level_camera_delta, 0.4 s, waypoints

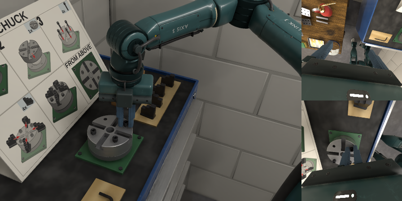R -30 473 510, 0 100 0, 100 0 -3, 12. L -169 266 88, 0 100 0, 38 0 92, 110. Base. Camera 552, 4 63 78, 100 -6 0

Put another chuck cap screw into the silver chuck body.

R500501500500601500488 L500500500
